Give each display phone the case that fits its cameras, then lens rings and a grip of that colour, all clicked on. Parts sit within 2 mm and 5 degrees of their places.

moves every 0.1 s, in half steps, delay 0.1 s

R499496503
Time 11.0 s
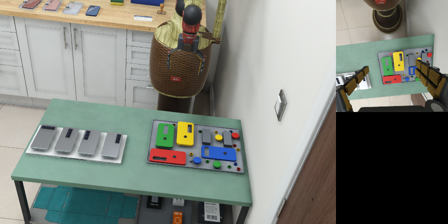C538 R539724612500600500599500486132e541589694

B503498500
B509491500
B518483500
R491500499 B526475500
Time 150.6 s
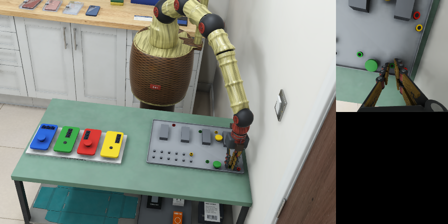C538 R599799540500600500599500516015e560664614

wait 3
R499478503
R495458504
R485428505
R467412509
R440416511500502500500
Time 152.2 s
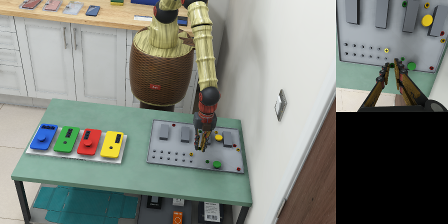C538 R555779547501600500599499511015e534635621

R387496520501504502500
R386496518500504500500
R386496518500504500500
R385496520501504502500
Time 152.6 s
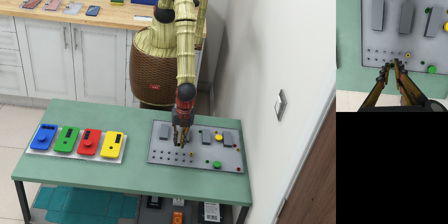C538 R535779550501600500600499509015e524632622

R387498520499504503500
R386496518499504503500
R387496520501504502500
R387496520501504502500
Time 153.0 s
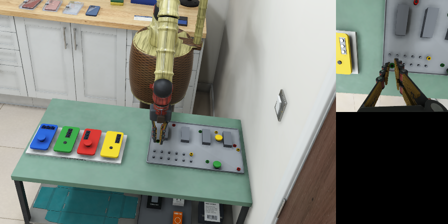C538 R508779554501600500600500506015e508630624

R387498520501504502500
R387498520
R386496518500504500500
R386496518
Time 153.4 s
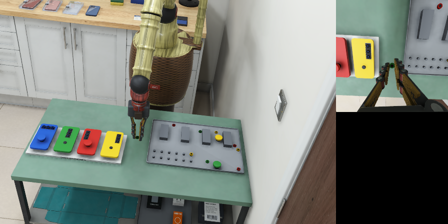C538 R488779557500600500600500504015e498630625

R387496520501504502500
R387496520499504503500
R387496520499504503500
R387498520501504502500
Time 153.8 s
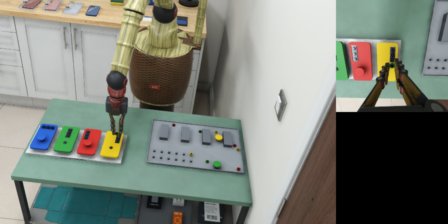C538 R464779561501600500600499501015e486630628

R388498519501504502500
R388496517501504502500
R388498519501504502500
R388502519501504502500
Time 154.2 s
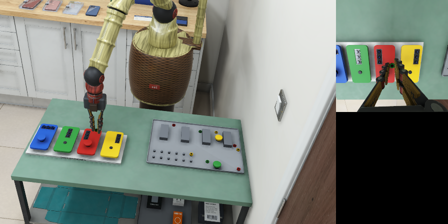C538 R440779564501600500600499498015e473633630

R390506519499504503500
R401516517499504503500
R414526515
R446530509501502502500
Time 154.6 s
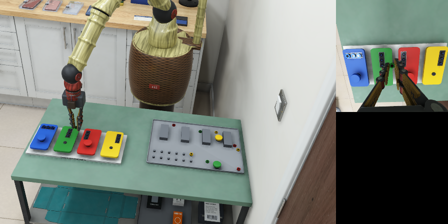C538 R417781568501600500600499495015e460639632

R476526504
R497514503
hold
hold
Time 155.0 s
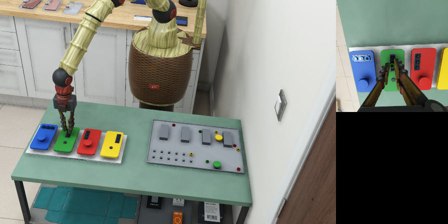C538 R409787569500600500600500494015e455645631

hold
hold
hold
R504498501
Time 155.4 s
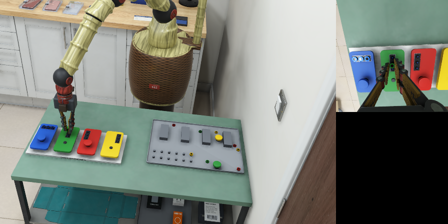C538 R409787569500600500600500494015e455645631

R506498500
hold
hold
R503496501
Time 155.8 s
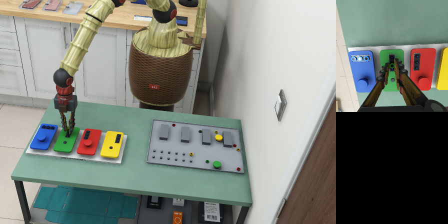C538 R410787569500600500600500494015e456646631

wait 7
R501504502
R501512504
R501516504
R503512501
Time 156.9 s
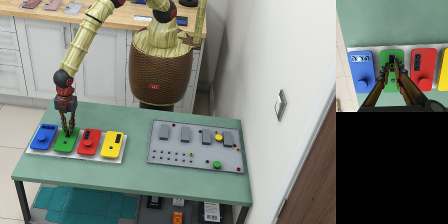C538 R410789569500600500600500494015e455647631

R503512503
R503516503
R503516503
hold
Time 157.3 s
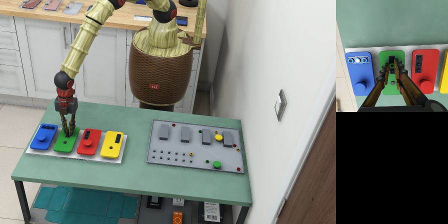C538 R410791569500600500600500494015e455648630

hold
R503508501
R503504501500500500510
R503502501500500500507
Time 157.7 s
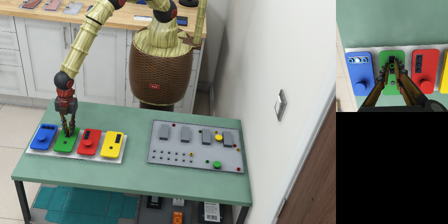C538 R410791569500600500600500494015e455649630

hold
hold
hold
hold
